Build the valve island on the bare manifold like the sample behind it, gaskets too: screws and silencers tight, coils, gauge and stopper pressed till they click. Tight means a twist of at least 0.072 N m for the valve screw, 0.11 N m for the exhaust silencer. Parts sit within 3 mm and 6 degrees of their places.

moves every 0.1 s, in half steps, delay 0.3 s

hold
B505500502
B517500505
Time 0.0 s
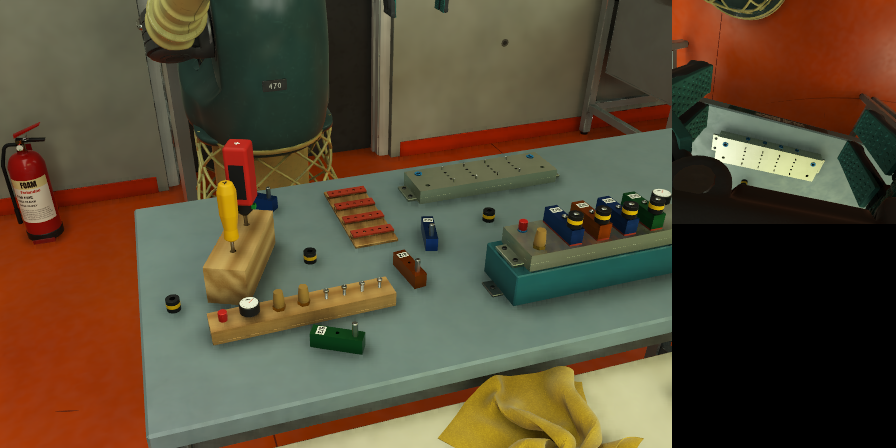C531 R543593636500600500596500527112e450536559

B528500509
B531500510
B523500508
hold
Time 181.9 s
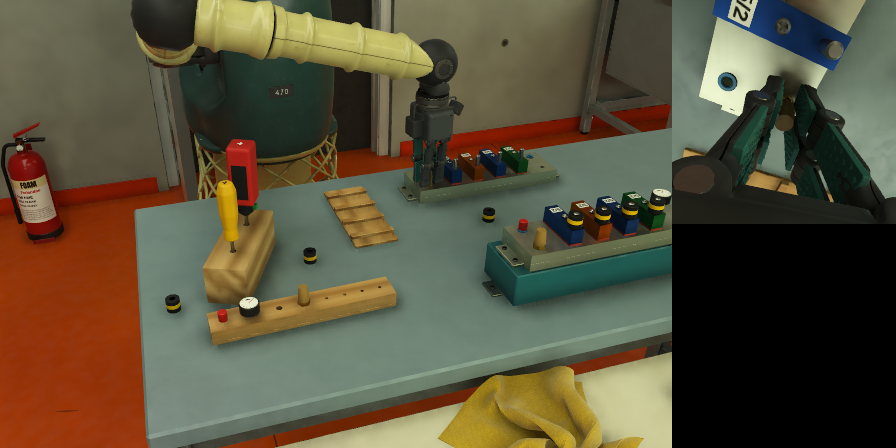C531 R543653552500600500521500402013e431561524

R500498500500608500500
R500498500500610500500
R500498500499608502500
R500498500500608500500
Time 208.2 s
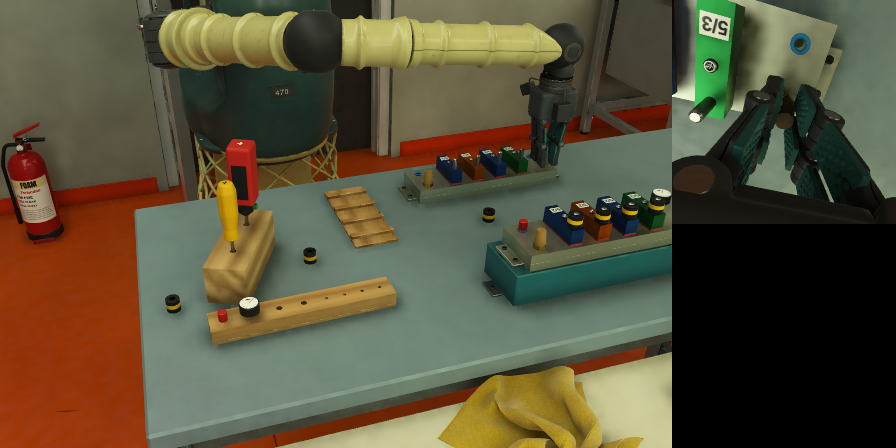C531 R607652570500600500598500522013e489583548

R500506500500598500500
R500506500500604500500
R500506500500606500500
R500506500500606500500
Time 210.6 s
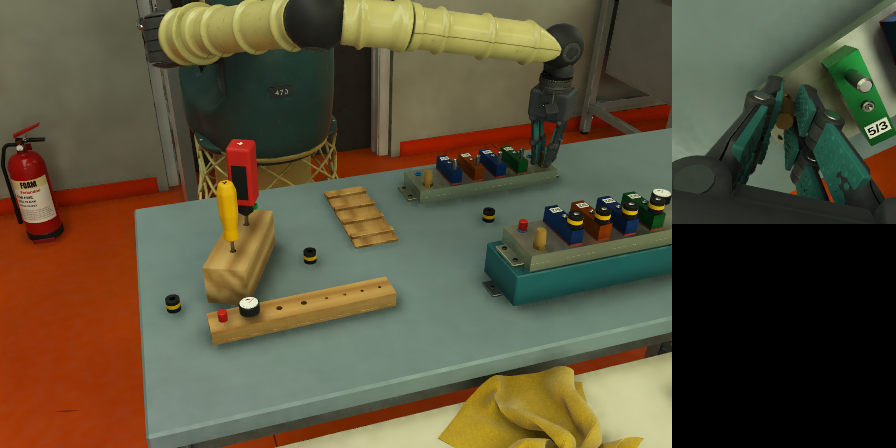C531 R607652570500600500429500570013e489574551

R500506500500516500500
R500504500500506500500
hold
hold
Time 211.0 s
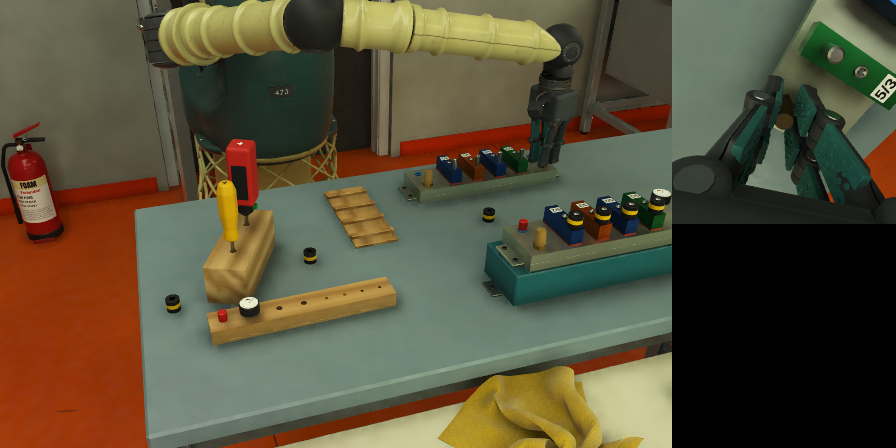C531 R607653570500600500452500588025e489575551

R499498502500476500500
R500498500500444500500
R500498500500418500500
R500498500500404500500
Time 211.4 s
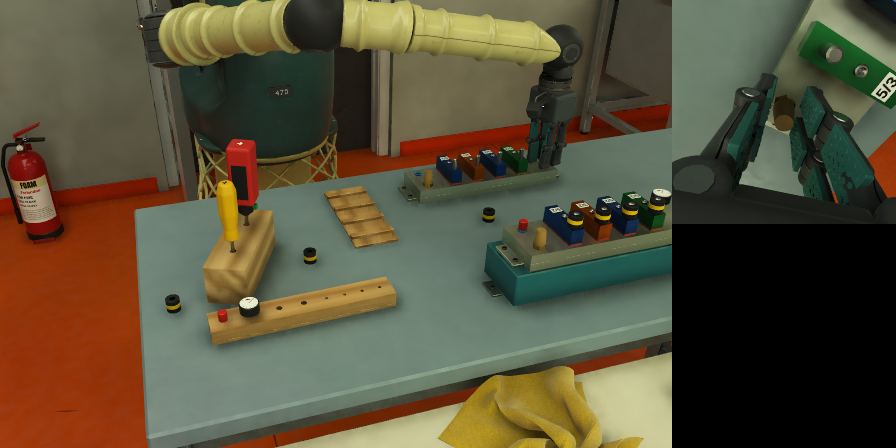C531 R607653570500600500447500585024e489575551

R500498500500398500500
R500500500500394500500
R500500500500394500500
R500500500500396500500
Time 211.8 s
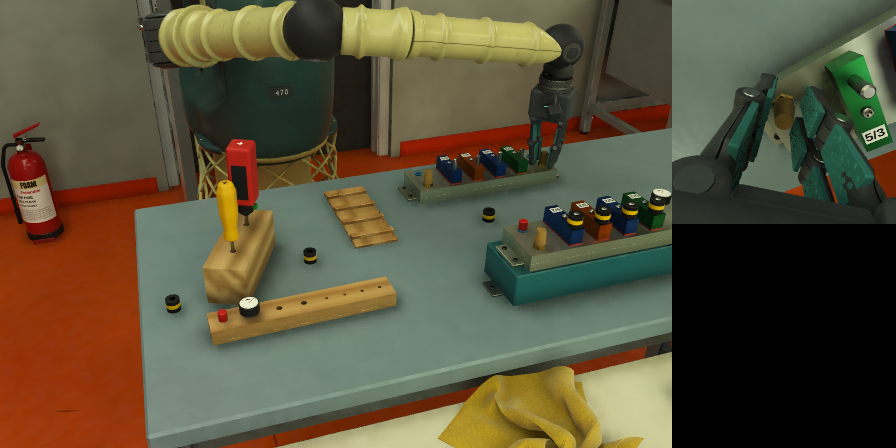C531 R607652570500600500406500533024e489579549

R500500500500396500500
R500500500498396499500
R498500499498396499500
R497500501500394500500
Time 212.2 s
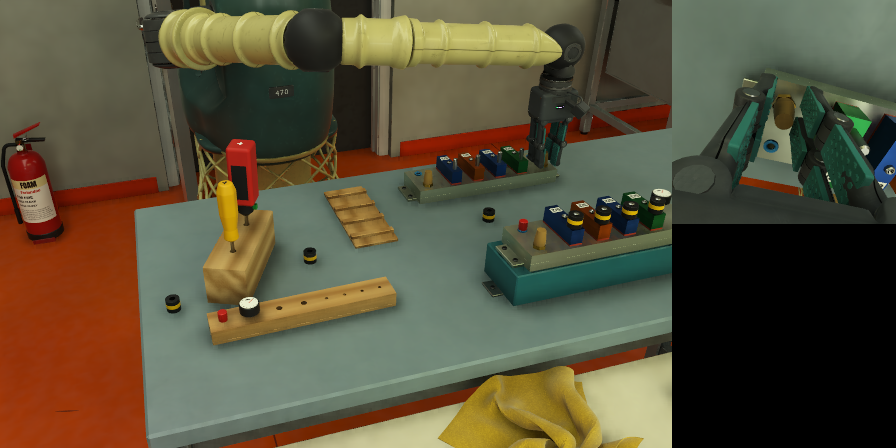C531 R607652570500600500410500457024e489584548

R500500500500396500500
R500500500500394500500
R500500500500394500500
R500500500500396500500
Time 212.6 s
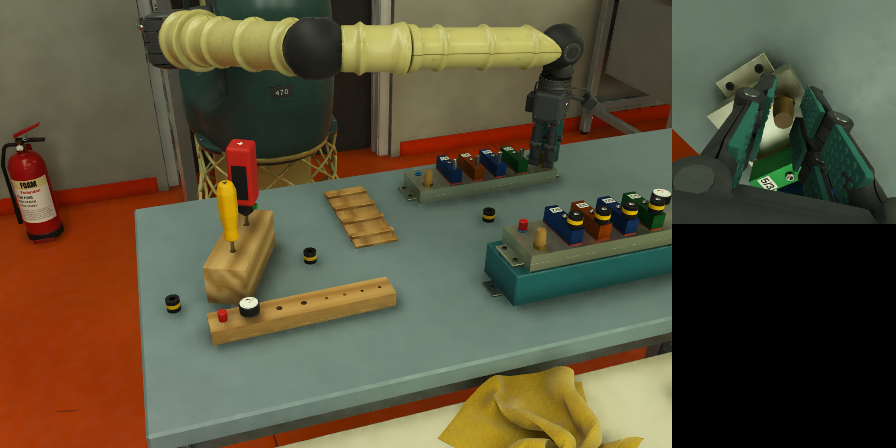C531 R607652570500600500466500406024e488587547

R500500500500396500500
R500500500500396500500
R499500502500394500500
R499500502500396500500
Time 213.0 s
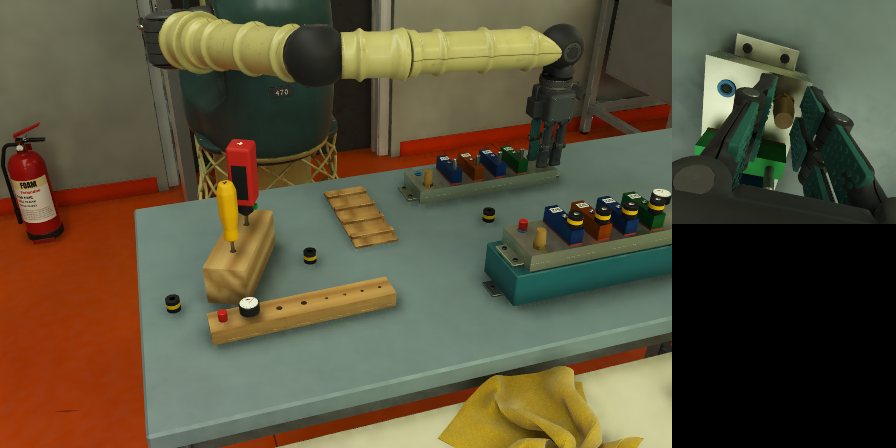C531 R607652570500600500543500410024e488590546

R500500500500394500500
R500500500500394500500
R500500500500394500500
R500500500500396500500
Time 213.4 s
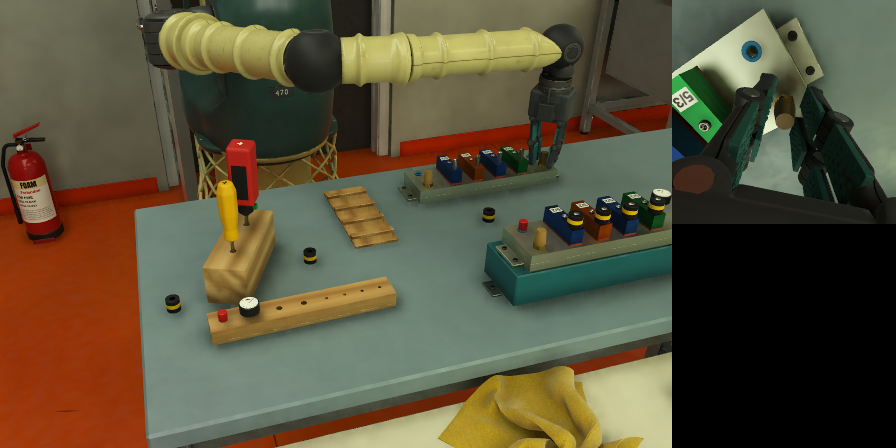C531 R607652570500600500594500466024e488592546

R500500500500394500500
R499500502500394500500
R500500500500394500500
R500500500500394500500
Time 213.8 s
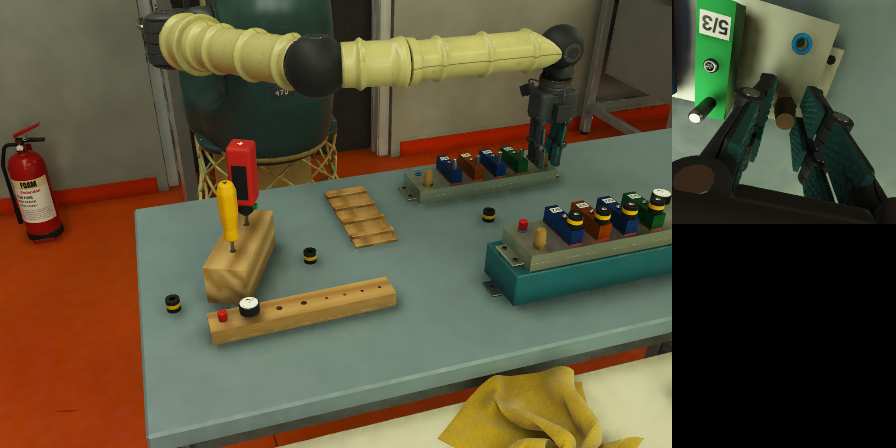C531 R607652570500600500591500542024e488594546

R500500500500400500500
R500500500500414500500
R500500500500434500500
R499500502500456500500
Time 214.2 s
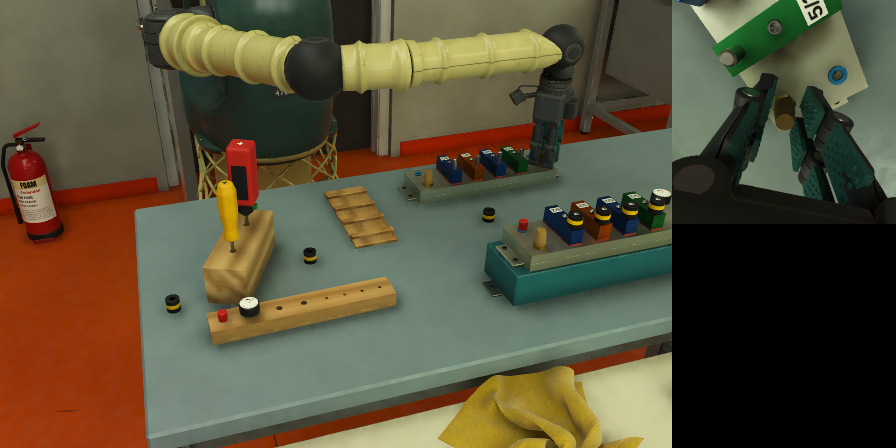C531 R607652570500600500535500594024e488596546

R499500502500478500476
R500500500500492500500
hold
hold
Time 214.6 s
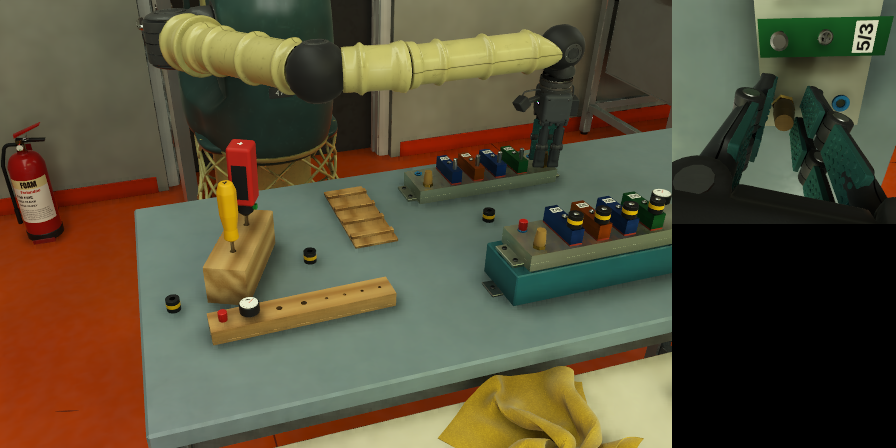C531 R607652570500600500500500600024e489596546

hold
hold
R500500500500532500500
R500500500500566500500e498500499
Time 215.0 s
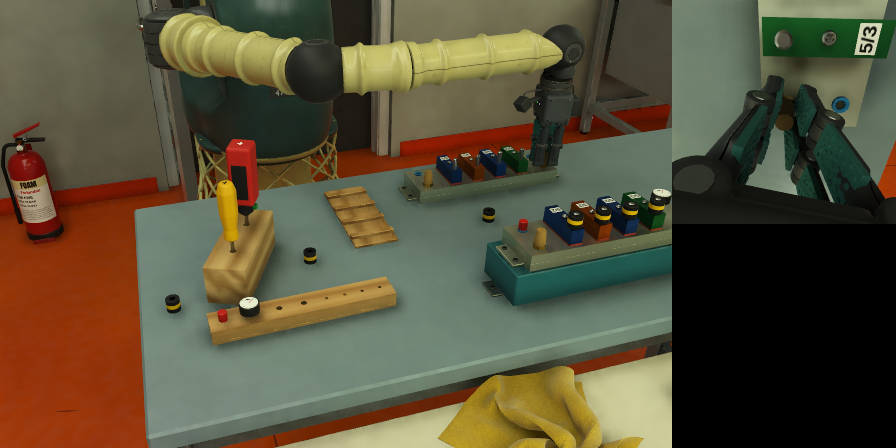C531 R607652570500600500499500600013e489596546

R500500500498588499500
R500500500498600499500
R498500499500604500500
R498500499500604500500
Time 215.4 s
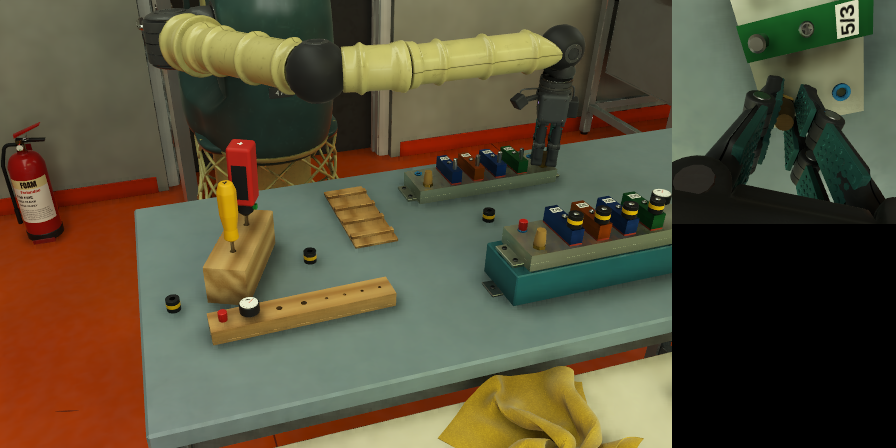C531 R607652570500600500540500592013e489596546

R498500499500604500500e498496499
R500500500500606500500
R500500500500606500500
R500500500500606500500
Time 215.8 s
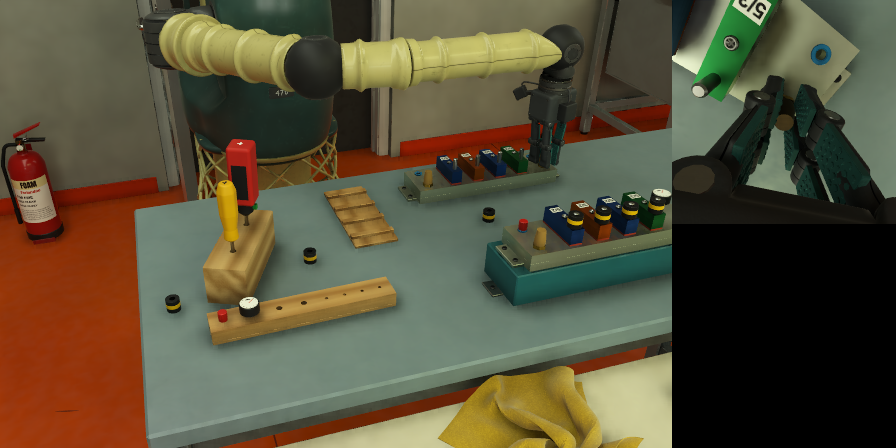C531 R607652570500600500592500538013e488594546

R500500500500604500500
R498500499500604500500
R498500499500606500500e498494499
R498500499499606502500
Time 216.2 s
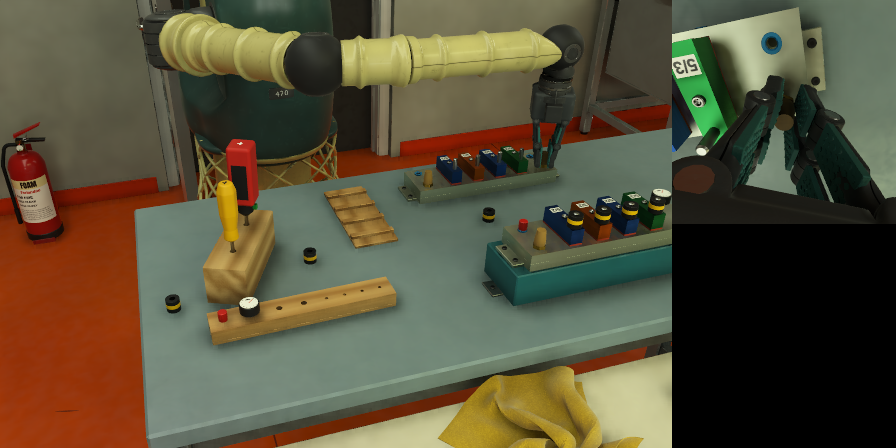C531 R607652570500600500593500462013e488592546

R500500500500604500500
R500498500500604500500
R500498500500604500500
R498498499500606500500
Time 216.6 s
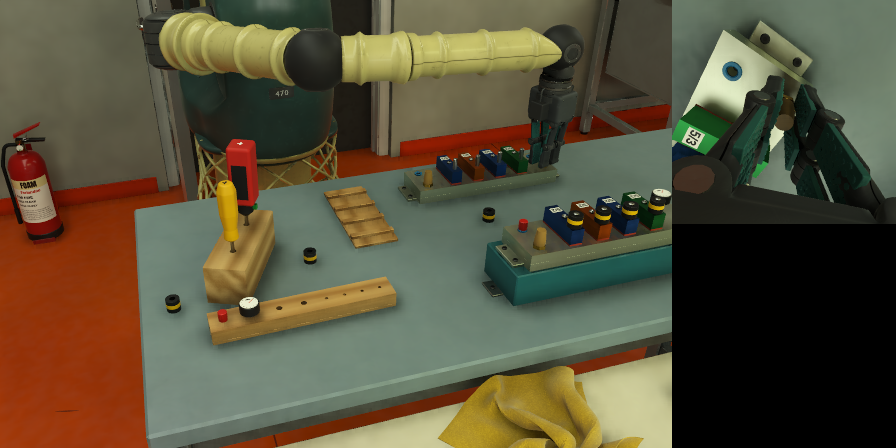C531 R607653570500600500539500408013e488590546

R498498499500604500500
R498498499500604500500
R500498500500606500500
R500498500500606500500e501490503
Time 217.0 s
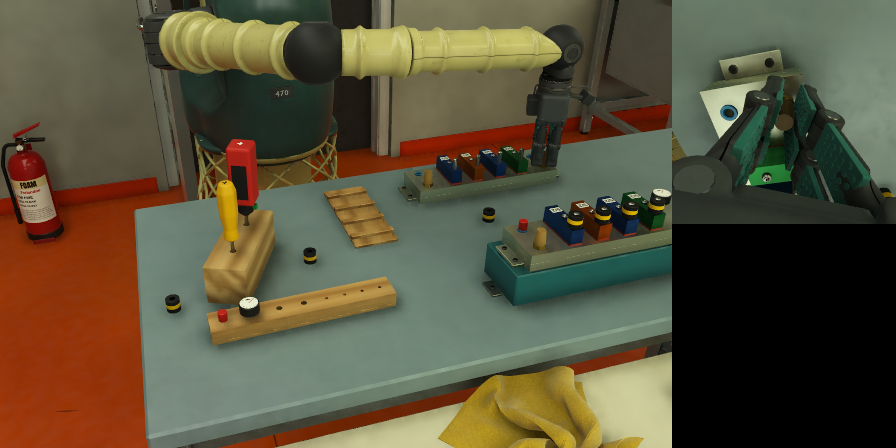C531 R607653570500600500463500407013e488587547

R500498500500604500500
R500498500500604500500
R500498500500604500500
R500498500500606500500
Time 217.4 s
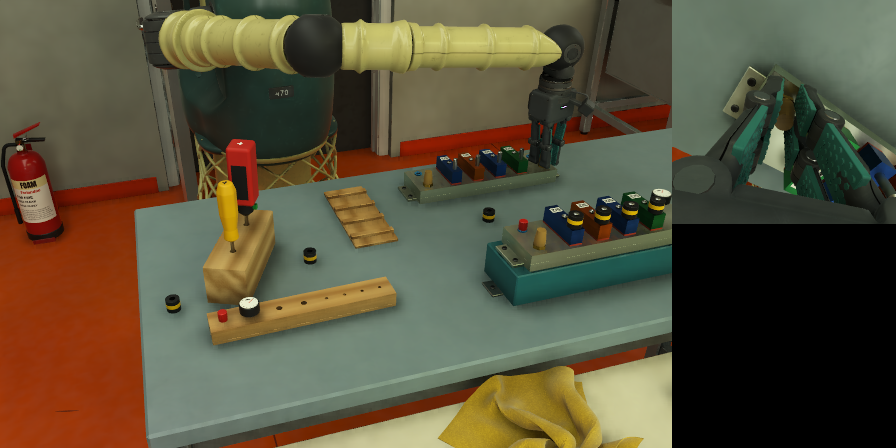C531 R607653570500600500408500460013e489584548

R500498500500604500500
R500498500500606500500
R500498500500596500500
R500498500500582500500
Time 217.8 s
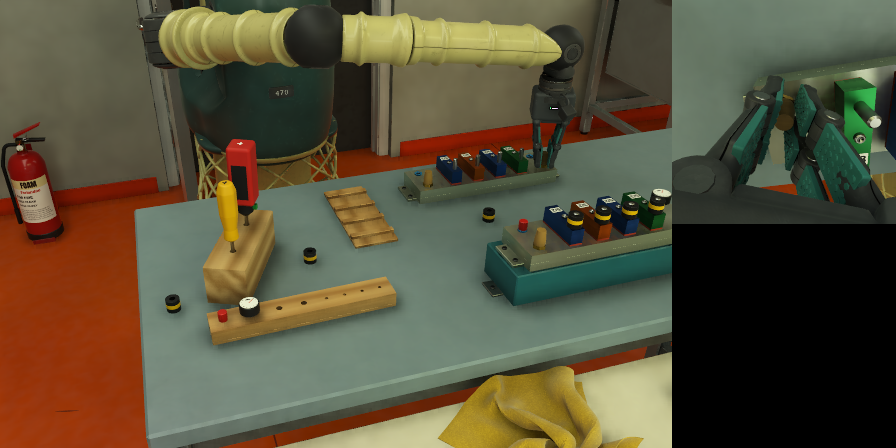C531 R607653570500600500407500536013e489580549

R500498500500560500500
R500498500500536500511
R500498500500518500500
hold
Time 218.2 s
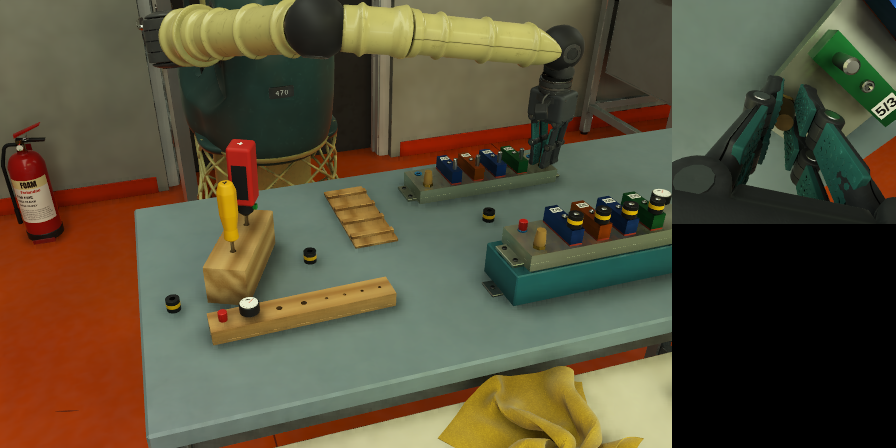C531 R607653570500600500444500583013e489576551

hold
hold
R500500500500480500500
R500498500500448500500
R500498500500420500500
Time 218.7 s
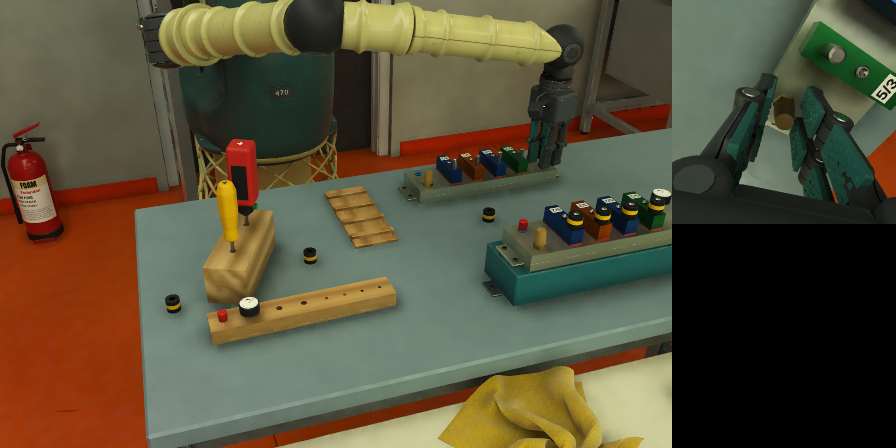C531 R607653570500600500451500587024e489576551

R500500500500404500500
R497502501500396500500
R498500499500396500500
R500500500500396500500
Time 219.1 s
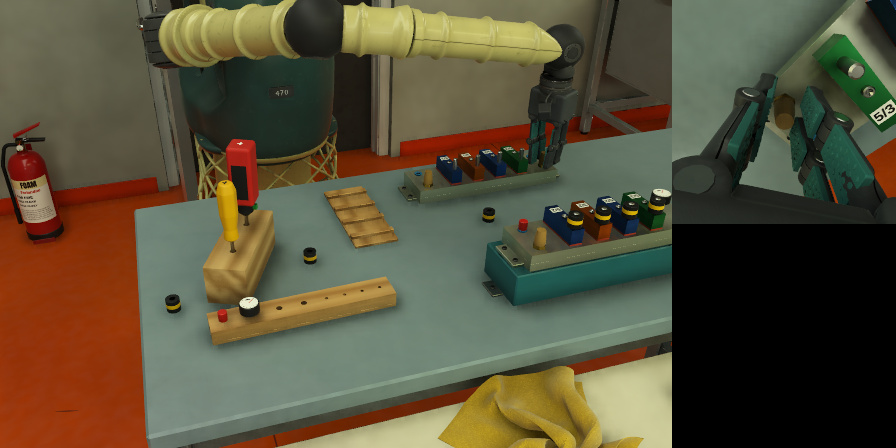C531 R607652570500600500419500558024e489579550

R500500500500396500500
R500500500500396500500
R500500500500396500500
R500500500500394500500
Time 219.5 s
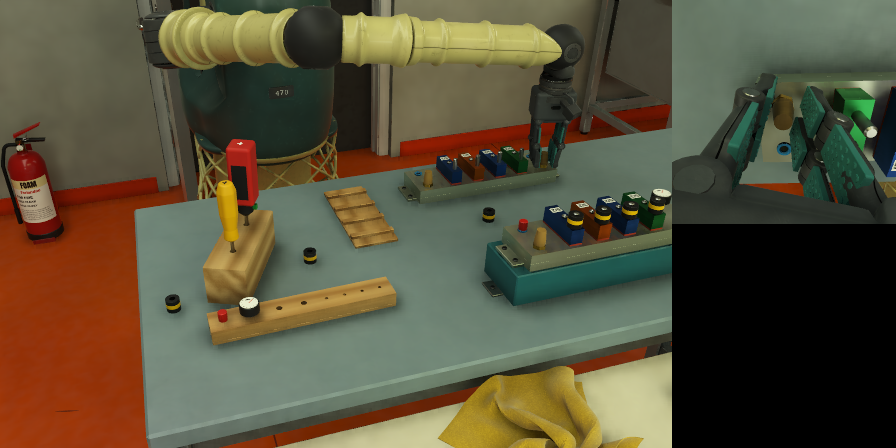C531 R607652570500600500401500484024e489583548

R500500500500394500500
R500500500500394500500
R500500500500394500500
R500500500500396500500
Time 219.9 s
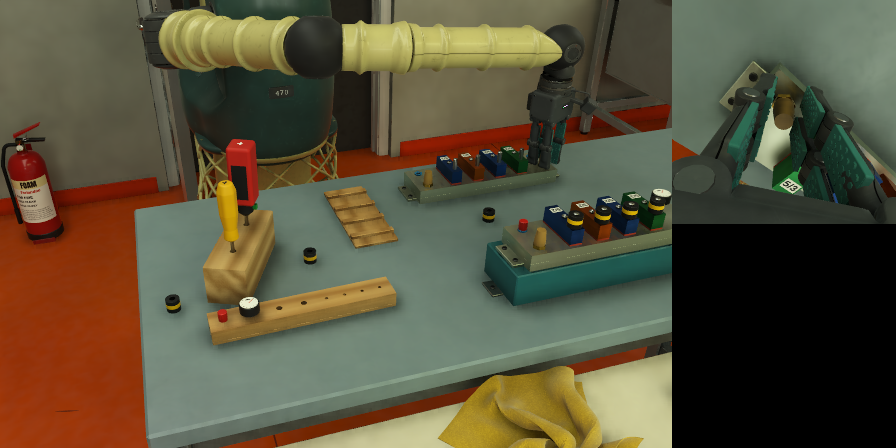C531 R607652570500600500441500419024e489587547

R499500502500396500500
R499500502500394500500
R500500500500394500500
R500500500500394500500
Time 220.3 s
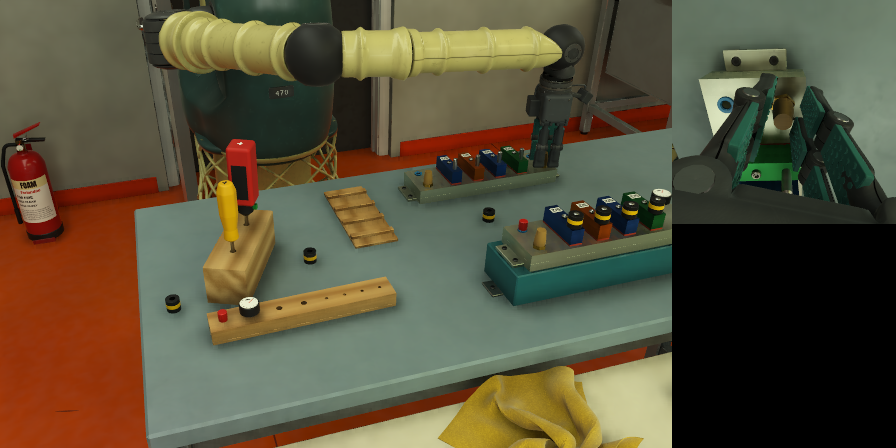C531 R607652570500600500515500401024e489590547

R500500500500396500500
R500500500500396500500
R498500499500394500500
R498500499500396500500
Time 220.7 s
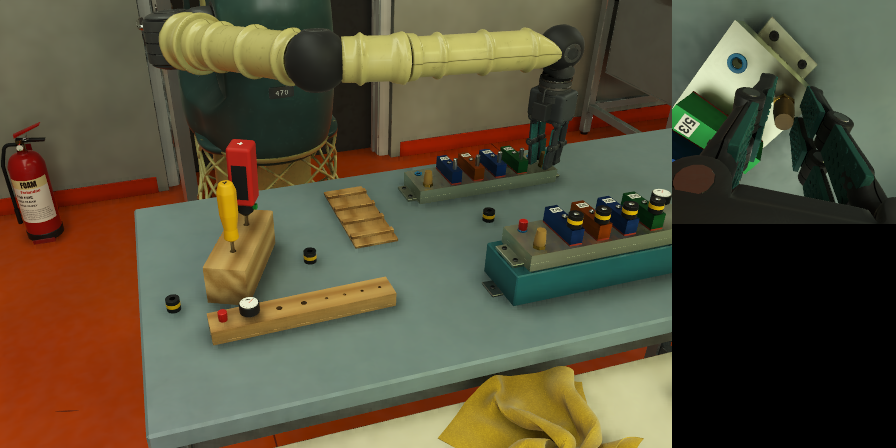C531 R607652570500600500581500441024e488592546

R500498500500394500500
R501498503500394500500
R501500503500396500500
R500500500500396500500
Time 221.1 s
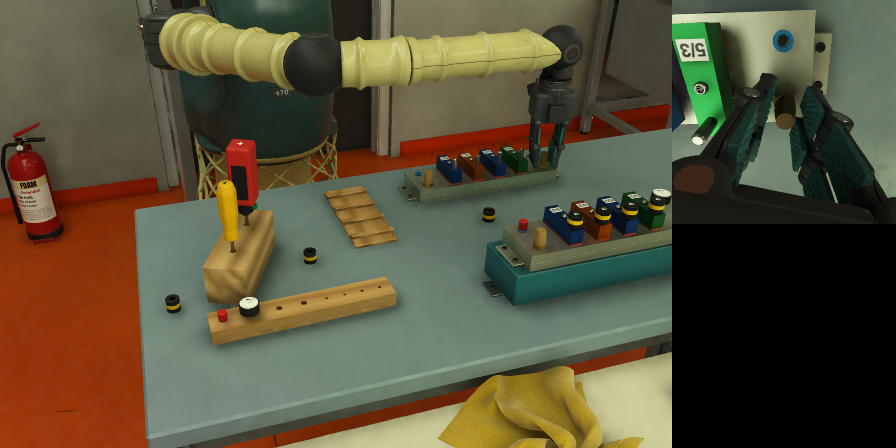C531 R607653570500600500599500515024e488594546

R500500500500396500500
R500500500500398500500
R500500500500412500500
R498500499500430500500
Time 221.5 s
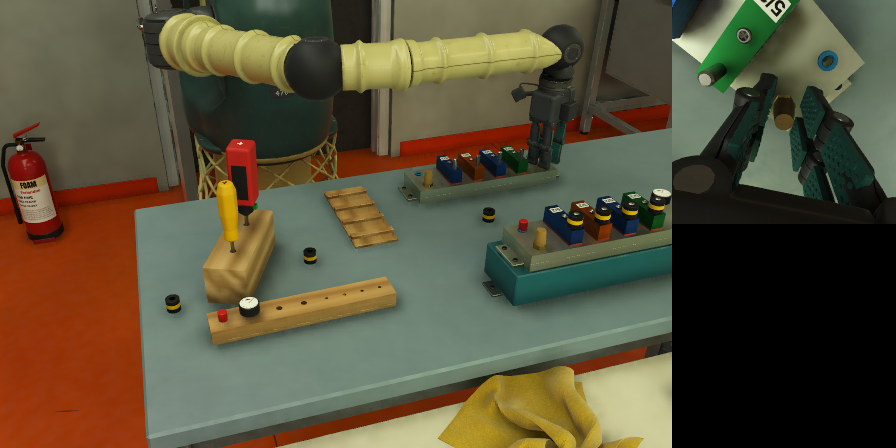C531 R607652570500600500559500580024e488595546

R497500501500456500500
R500500500500476500476
hold
hold
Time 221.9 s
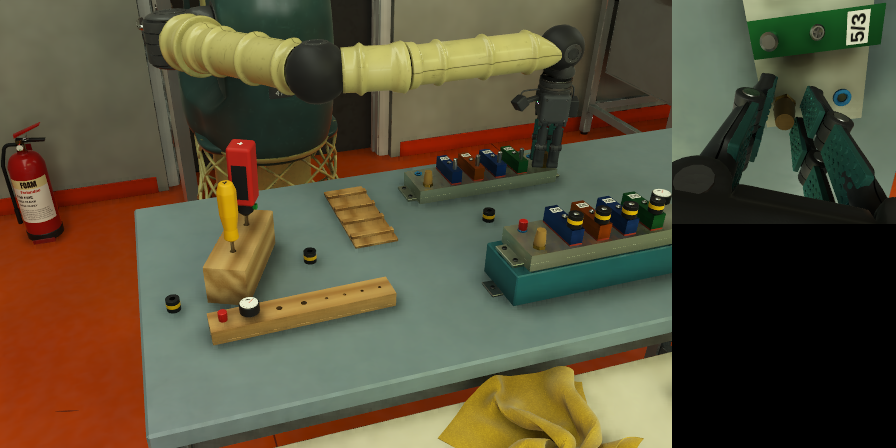C531 R607652570500600500503500600024e488596545

hold
hold
hold
R500500500498532499500
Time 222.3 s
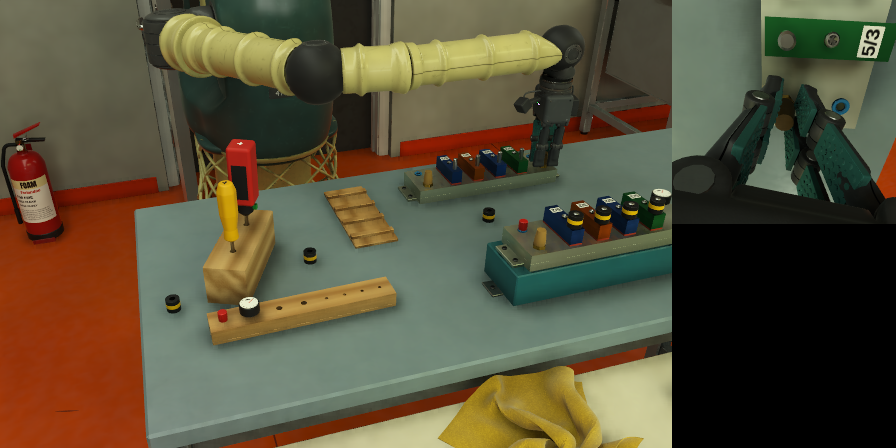C531 R607653570500600501497499600014e488597546

R500500500500568500500e498500499
R500500500500588500500
R500500500499600502500
R500500500500604500500
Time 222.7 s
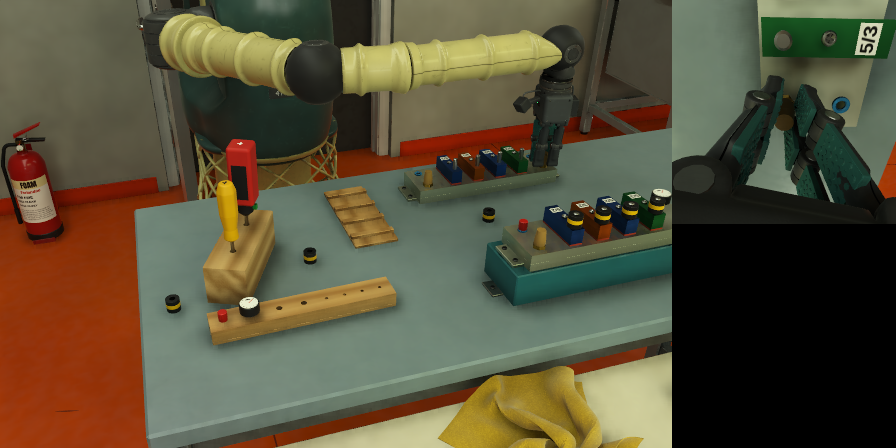C531 R607653570500600500513500599013e488596545

R500500500500606500500
R498500499499604502500e502500501
R498500499500604500500
R500500500500606500500
